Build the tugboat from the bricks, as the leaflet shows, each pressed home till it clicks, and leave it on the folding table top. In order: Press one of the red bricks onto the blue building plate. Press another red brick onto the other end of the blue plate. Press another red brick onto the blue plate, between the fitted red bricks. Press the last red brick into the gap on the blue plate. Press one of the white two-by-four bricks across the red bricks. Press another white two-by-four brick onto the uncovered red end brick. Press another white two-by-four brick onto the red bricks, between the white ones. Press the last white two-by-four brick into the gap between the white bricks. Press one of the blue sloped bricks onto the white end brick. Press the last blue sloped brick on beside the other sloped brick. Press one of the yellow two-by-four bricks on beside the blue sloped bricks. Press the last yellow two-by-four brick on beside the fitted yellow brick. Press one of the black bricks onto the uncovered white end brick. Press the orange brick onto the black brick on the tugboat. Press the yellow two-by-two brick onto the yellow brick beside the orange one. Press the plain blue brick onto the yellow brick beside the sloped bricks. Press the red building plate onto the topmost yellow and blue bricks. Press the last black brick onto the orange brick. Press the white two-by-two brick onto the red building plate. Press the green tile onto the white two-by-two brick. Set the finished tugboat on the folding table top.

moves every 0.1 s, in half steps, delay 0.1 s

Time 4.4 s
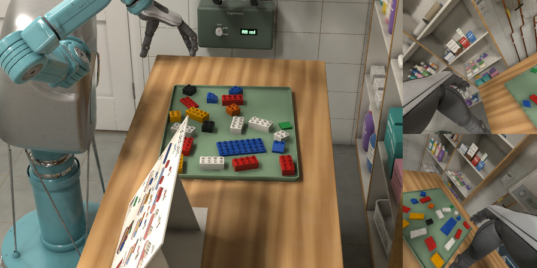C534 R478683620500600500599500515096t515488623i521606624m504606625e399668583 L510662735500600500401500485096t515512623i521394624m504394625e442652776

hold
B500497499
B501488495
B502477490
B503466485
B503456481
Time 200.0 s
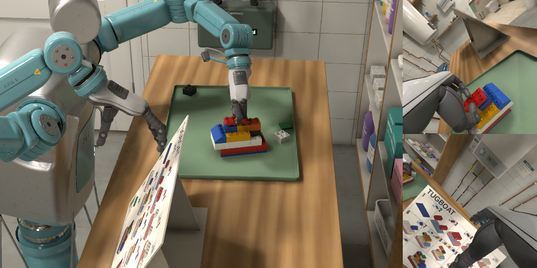C534 R466683521500600500600500492096t515488623i521606624m504606625e380668503 L522739630500600501486499599008t518469606i518438608m507456566e482690714

L500514502
L501524502498500501500
L501534504498502501500i500504499
L501540504497502503500t500497499i500505499m500499498
L503544505
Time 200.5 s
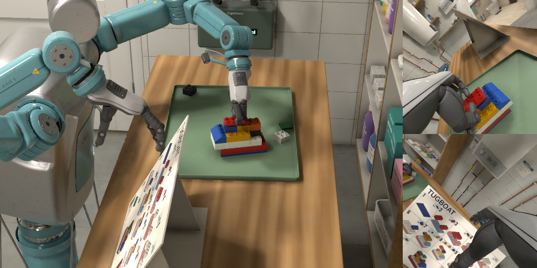C534 R465683521500600500600500492096t515488623i521606624m504606625e380668503 L521740630500600497486503599008t518469605i518436606m507456566e482692715

L503544505503500503500t500497500i501507499m500499498e502508499
L503542503510500502500m500500498
L501532502
L502522500
L500514500502500500500
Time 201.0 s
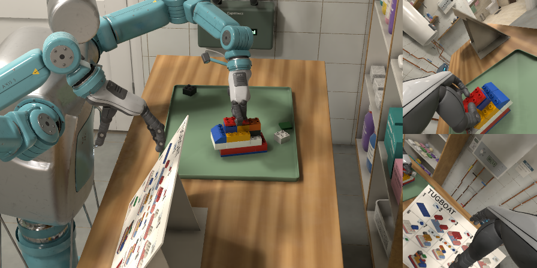C534 R465683521500600500600500492096t515488623i521606624m504606625e380668503 L521740630500600499486501599008t518469605i518437606m507455563e482691714

L500506500
L500506500
L500506500
Lt500496498
L500506500500500500500
hold
L500502500502500500500
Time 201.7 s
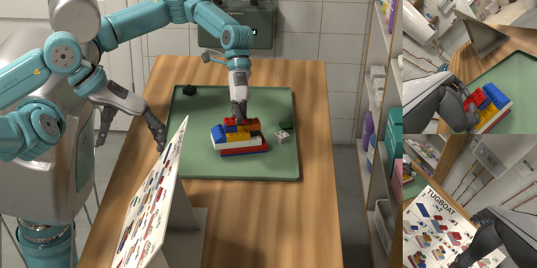C534 R465683521500600500600500492096t515488623i521606624m504606625e380668503 L521740630500600499486501599008t518469606i518437607m507455563e482690714

L500496500
L500492500502500499500
L500490500t500498499i501505498
Lt500499499i501503499m500500501
Lm500500502
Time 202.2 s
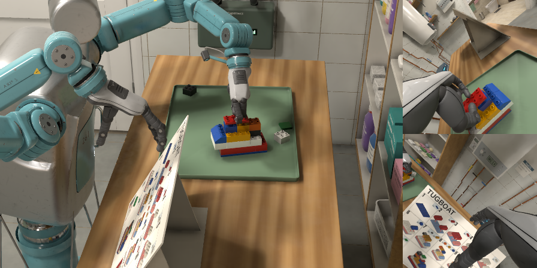C534 R465683521500600500600500492096t515488623i521606624m504606625e380668503 L521738630501600501486500599008t518469606i518438608m507455563e482689714

L500500500m500500503
hold
hold
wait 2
L500504500496500501500
L500506502492498500500
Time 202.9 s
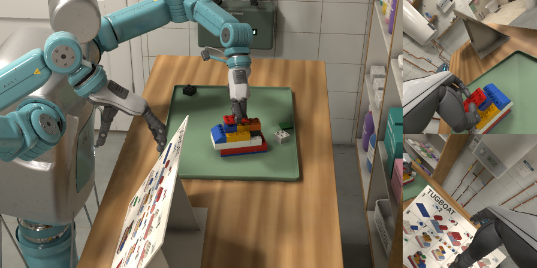C534 R466683521500600500600500492096t515488623i521606624m504606625e380668503 L521738630501600501486500599008t518469606i518437608m507455566e482689714

L501510502
L501510502498500500500
hold
L500504500
Lm500501501
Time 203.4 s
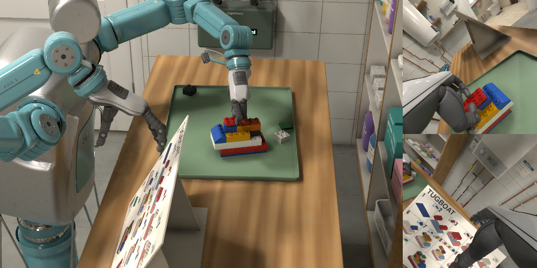C534 R465683521500600500600500492096t515488623i521606624m504606625e380668503 L522740630501600497485503599008t518469606i518437608m507455566e482691716

Li500504498
hold
Lt500498499i500505498m500500499
Lm500499498
Lt501497498i501506497
L500504500t501496498i501507497m500499498
L500508500m500500498
L500514500m500500498
L501524502503500503500
L501536502505500503500
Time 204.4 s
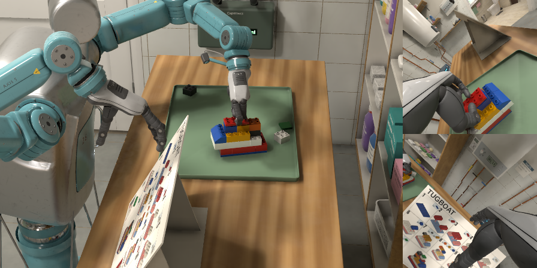C534 R465683521500600500600500492096t515488623i521606624m504606625e380668503 L521740630500600497486503599008t518469606i518437607m507455563e482692716

L501542502
L501540504501500502500
L501540504505500503500e506508493
L501538502511500505500e505498489
L501530502e505498489
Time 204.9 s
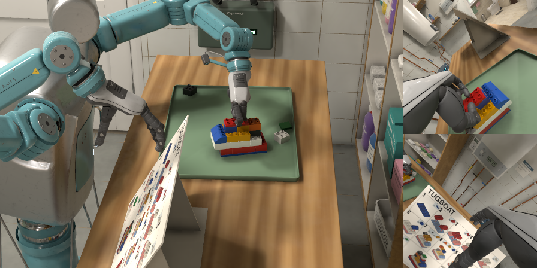C534 R465683521500600500600500492096t515488623i521606624m504606625e380668503 L522741630500600498485502599008t518469605i518436606m507455563e482692715

L500518500504500501500
L500510500500500498500
L500502500
L500500500500500500500
hold
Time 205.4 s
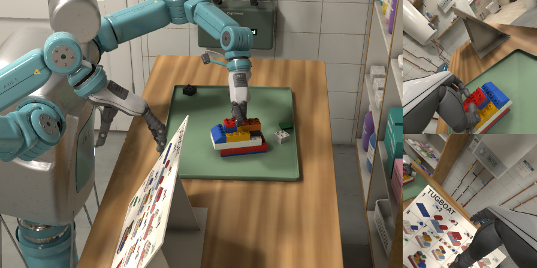C534 R465683520500600500600500492096t515488623i521606624m504606625e380668503 L522741630500600500486500599008t518469606i518438607m507455563e482691714

hold
Lt500498499i500503499
Lt500500499i500501500
Lt500501500i500499500
Lt500502500i500498500
Lt500503501i500497500
L500502500t500504500i500496500
Li499496500
Lt499503500i499496500
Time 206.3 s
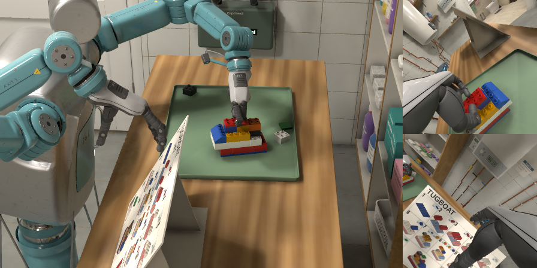C534 R465683521500600500600500492096t515488623i521606624m504606625e380668503 L521741630500600500486500599013t518473606i518435607m507455563e482691715

Lt499502500
hold
L497492505500502500500
L492474517500504500500t500499500i500501500m500501504
L482470541500510500500m500501506
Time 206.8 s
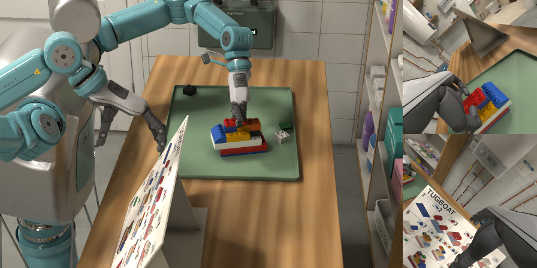C534 R466683520500600500600500492096t515488623i521606624m504606625e380668503 L521740631500600500487500599016t517475606i517431607m507455563e481690716

L471484571500518500500e471502555
L462502590500524500500m500500506
L459512595500526500500m500500506
L458518597500526500500
L458520597501526502500e451522560
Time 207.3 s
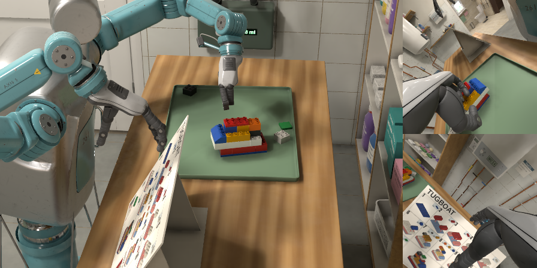C534 R466683521500600500600500492096t515488623i521606624m504606625e380668503 L513738649501600499502501600014t517474606i517433607m507456571e473693729

L458518597501526502500e448518555
L458518597502526500500m500500501e447520551
L457518595502526500500e446520547
L459518595501528502500e447518541
L458520597501528502500e446514536
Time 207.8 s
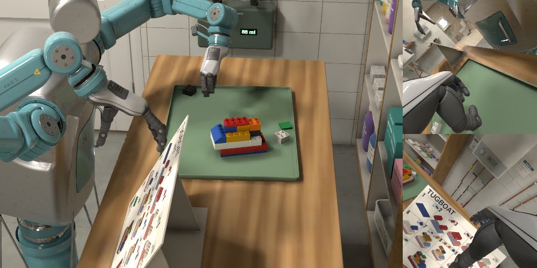C534 R466683521500600500600500492096t515488623i521606624m504606625e380668503 L502742674501600500526500597014t517474606i517433607m507456574e459699744

L458520597502526500500
L458518597502526500500
L459518595502526500500
L466522580501522502500
L476526556501514502500
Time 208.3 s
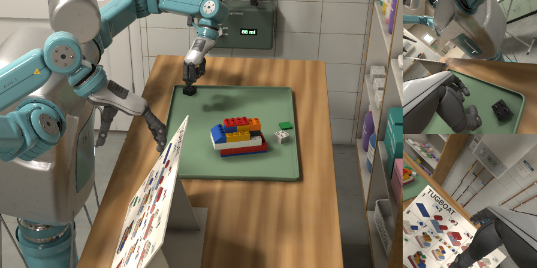C534 R466683521500600500600500492096t515488623i521606624m504606625e380668503 L490748702501600500550500587014t517474606i517433607m507456574e442704754

L486522532502508500500
L495512513
hold
hold
hold
hold
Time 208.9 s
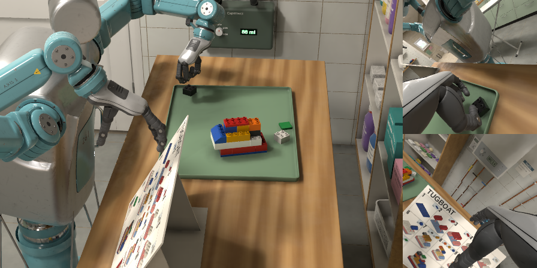C534 R466683521500600500600500492096t515488623i521606624m504606625e380668503 L487751708500600500555500584014t517474606i517433607m507456574e440704755

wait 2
L500514500
L500528500
L500532500
L500524500
L500516500
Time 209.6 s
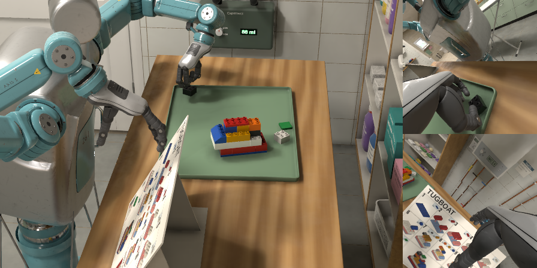C534 R466683521500600500600500492096t515488623i521606624m504606625e380668503 L487756708500600500555500584014t517474606i517433607m507456574e440705755

L500510500
hold
L500502500
hold
hold
hold
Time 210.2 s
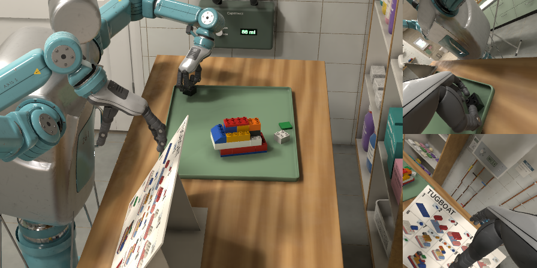C534 R466683521500600500600500492096t515488623i521606624m504606625e380668503 L487758708500600501555500584014t517474606i517433607m507456574e440706755

Lt501495500i501504501
hold
Li501504500
Lt500501500i500501500
Lt500499499i500503499m500500499
Lt500497498i500505498m500500497
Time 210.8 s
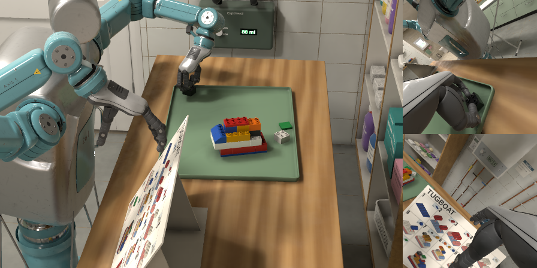C534 R466683521500600500600500492096t515488623i521606624m504606625e380668503 L487758708500600501555500584009t517470606i518436608m507456574e440706755

Lt500499500i500502500m499500500
Lt500499500i500500501
Li500502500m500500501
Lt501496498i501504498m500500498
Lt501495498i501506497m500500497
Lm500500497
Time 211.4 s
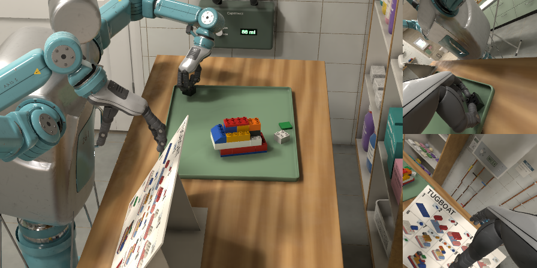C534 R466683521500600500600500492096t515488623i521606624m504606625e380668503 L487758708500600501555500584007t517470606i518438608m506457573e440706755

Lt500494498i501507497m500500497
Lm500500497
Lm500500497
hold
L500498500m500500497
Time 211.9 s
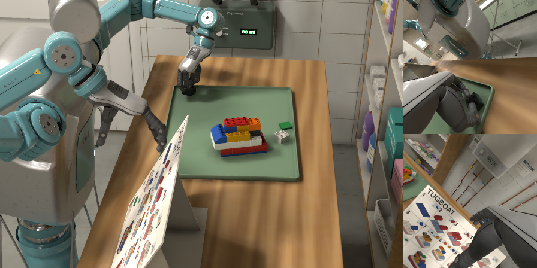C534 R466683521500600500600500492096t515488623i521606624m504606625e380668503 L487758708500600501555499584007t518469606i518438608m506456568e440706755

L500492500
L506482491500498500500
L514470477500494500500m500499497
L527466455500488500500
L543468430498480501500
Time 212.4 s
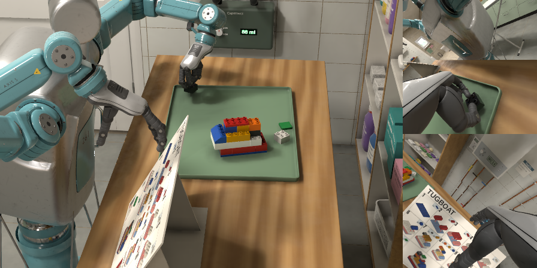C534 R465683521500600500600500492096t515488623i521606624m504606625e380668503 L490753703500600501551499586008t518469607i518438608m506456564e444705753

L553470414498476500500e558478471
L557472409500476500500
L554472410500476500500
L554474410498474500500
L557472409499474498500
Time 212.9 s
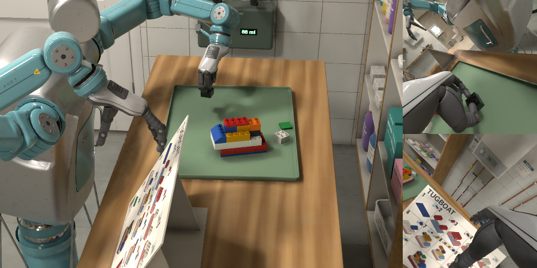C534 R466683520500600500600500492096t515488623i521606624m504606625e380668503 L503746682499600500533500594008t518469607i518438608m506455563e457701746

L557472409499476498500e558474448
L555472408498476500500
L554472410498474500500
L554472410500474498500
L556472411500476498500
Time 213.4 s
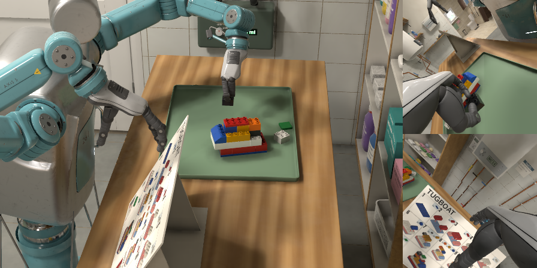C534 R466683521500600500600500492096t515488623i521606624m504606625e380668503 L520737655499600500508500600008t518469607i518438608m506455563e475694728

L557472409499476498500e542474426
L554472410499476498500e537470422
L547480423499478498500
L536494443500484500500
L522502466500490500500
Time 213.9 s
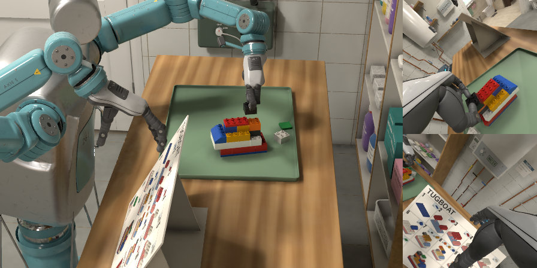C534 R466683520500600500600500492096t515488623i521606624m504606625e380668503 L532732635500600500489500599008t518469607i518438608m506455563e483689712

hold
hold
L500502502499500498500
hold
L500500500
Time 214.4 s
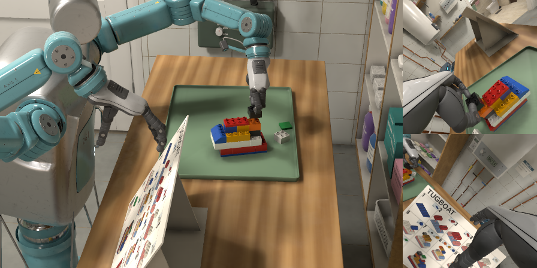C534 R466683521500600500600500492096t515488623i521606624m504606625e380668503 L534732632501600499486501599008t518469607i518438608m506455563e484689708

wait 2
L500512500501500502500
L500520500
L500516500
hold
L498500501
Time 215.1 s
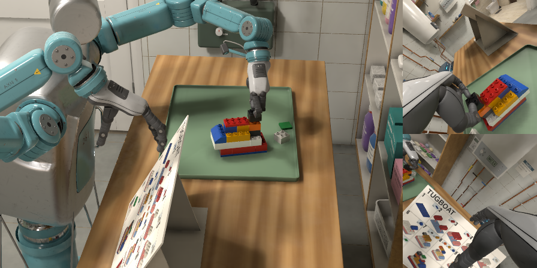C534 R466683521500600500600500492096t515488623i521606624m504606625e380668503 L534735632499600500486500599008t518469607i518438608m506455563e485690708

L498502500
L498504500
L498506500
L500510502
L500514502
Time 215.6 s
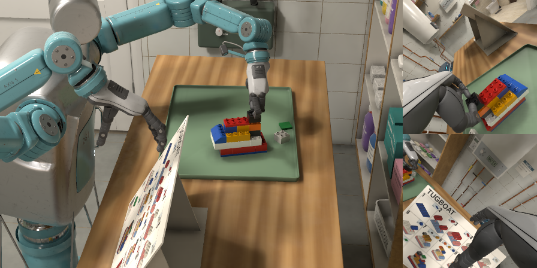C534 R466683521500600500600500492096t515488623i521606624m504606625e380668503 L533736632500600500486500599008t518469607i518438608m506455563e485691708

L501520502498500501500
L501526502
L503528503498500501500
L501528502498500501500
L501528502503500503500
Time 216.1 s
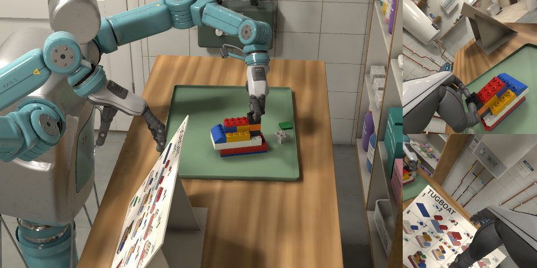C534 R465683521500600500600500492096t515488623i521606624m504606625e380668503 L533738632499600497486503599008t518469606i518437607m506455563e485693710

L501526502510500502500
L502518500e502494490
L500510500502500500500e498492500
L500504500e497496503
L498498500500500498500
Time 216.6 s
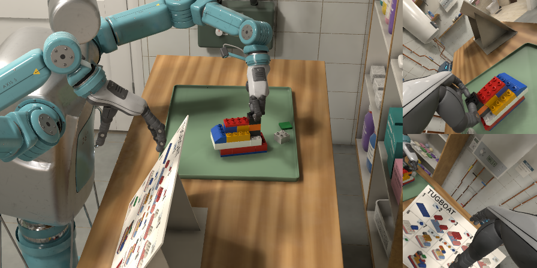C534 R465683521500600500600500492096t515488623i521606624m504606625e380668503 L533738632499600499486500599008t518469606i518437607m506455563e485691708

L498498500
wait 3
L500500500t500495498i501505498
Lt500498499i500502499
Lt500501500i500499500
Lt500502500
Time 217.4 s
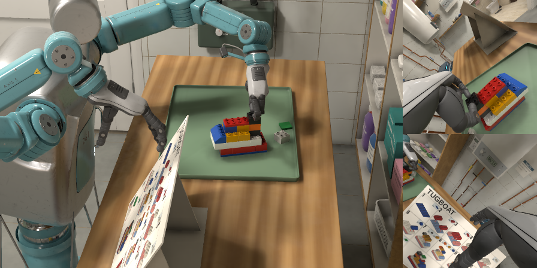C534 R466683521500600500600500492096t515488623i521606624m504606625e380668503 L533737632500600500486500599008t518469607i518438608m506455563e484691709

Lt500503500i500497500
Lt500503500i500497500
Lt499503500i499495500m500501502
Lm500501506
Lt500501500
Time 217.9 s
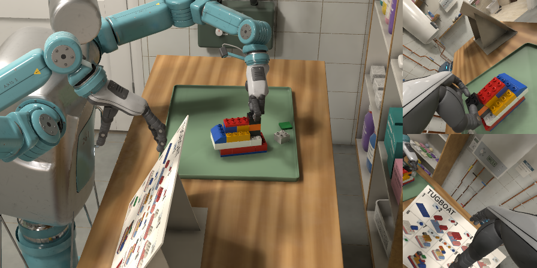C534 R466683521500600500600500492096t515488623i521606624m504606625e380668503 L533737632500600500486500599014t517474607i517433608m506456565e484691709

Lm500500506
L502496500m500500506
L505482503500496500500
L513470505500492500500
L530486513500482500500
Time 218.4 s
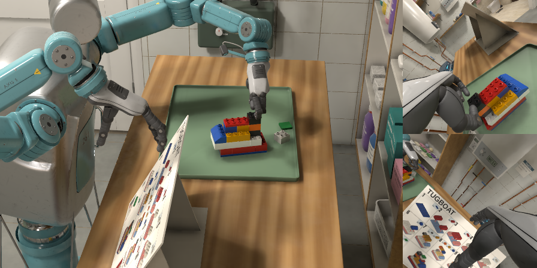C534 R466683521500600500600500492096t515488623i521606624m504606625e380668503 L535734633500600500483500599015t517474607i517432608m506457573e484689708

L545514519500472500500m500500501
L554540523500466500500i500501500
L554550523500464500500
L553554521500466500500e506512491
L551552520500468498500
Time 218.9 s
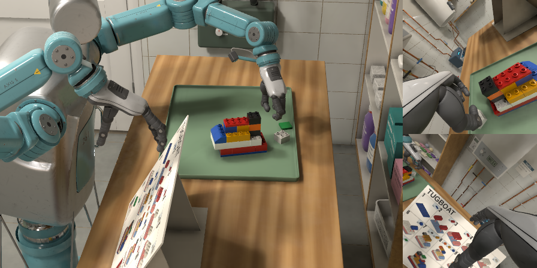C534 R466683521500600500600500492096t515488623i521606624m504606625e380668503 L548743638499600499455500589014t517474607i517432608m506457574e485692707

L538546515500476498500
L522540509500486498500
L511524505500494500500
hold
hold
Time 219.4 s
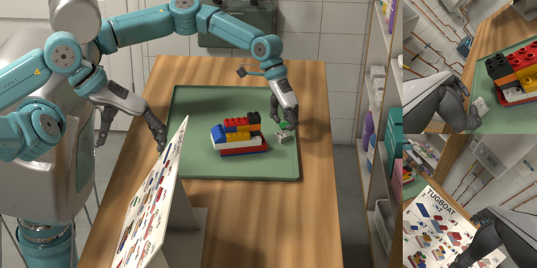C534 R466683521500600500600500492096t515488623i521606624m504606625e380668503 L554751641499600500445500583014t517474607i517432608m506457574e486695706

hold
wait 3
L500514500500498500500
L500528500502496500500
L500532500
L500524500
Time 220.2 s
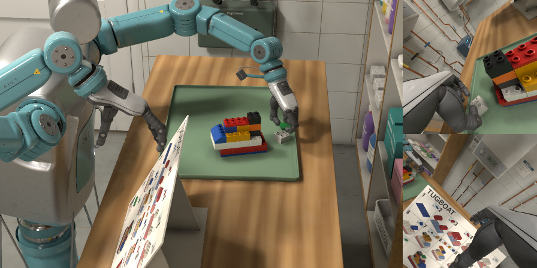C534 R466683521500600500600500492096t515488623i521606624m504606625e380668503 L554754641500600500443500582014t517474607i517432608m506457574e487697706

L500516500
L500510500
L500506500
hold
hold
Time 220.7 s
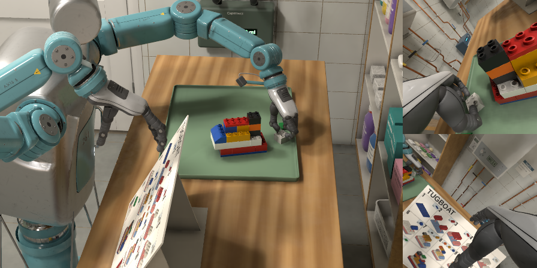C534 R466683521500600500600500492096t515488623i521606624m504606625e380668503 L554758641499600500443499582014t517474607i517432608m506457574e487699706

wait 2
Lt500495500i500505500
hold
Li501505500
Lt500501499i500501499
Lt500499498i500503498m500500499
Lt501497498i501505498m500500497
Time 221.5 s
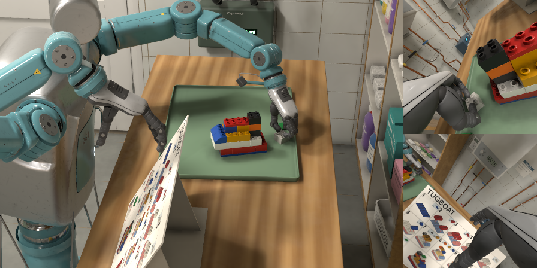C534 R466683521500600500600500492096t515488623i521606624m504606625e380668503 L554758641499600500443499582009t517470606i518437608m506457574e487699706

Lt501495498i501506498
Lm500500497
Lt500498499i500503499m500500497
Lm500500497
L500498500m500500497
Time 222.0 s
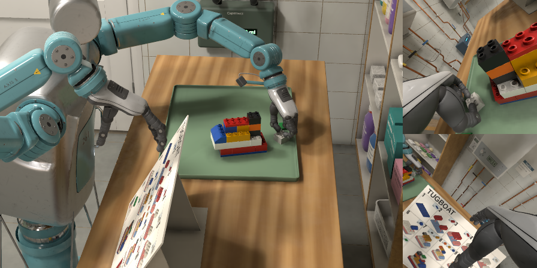C534 R465683521500600500600500492096t515488623i521606624m504606625e380668503 L554758641499600500443499582007t518470606i518438608m506457569e487699706

L500494500m500500497
L498478500
L493460496499504498500m500499499e495474505
L481438493499510498500
L467420490500514500500
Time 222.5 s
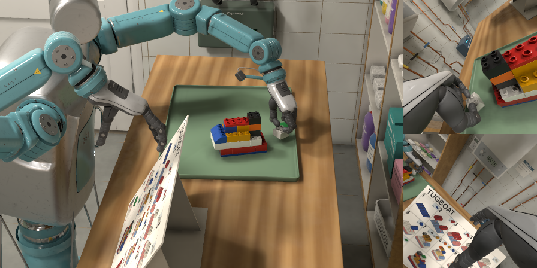C534 R466683521500600500600500492096t515488623i521606624m504606625e380668503 L552750640501600500446500584007t518469606i518438608m506456566e486694707

L456410485500516502500
L452406485500518500500
L445422483500524500500e487464509
L433450478500530500500e487474513
L422478473500532500500e490488516
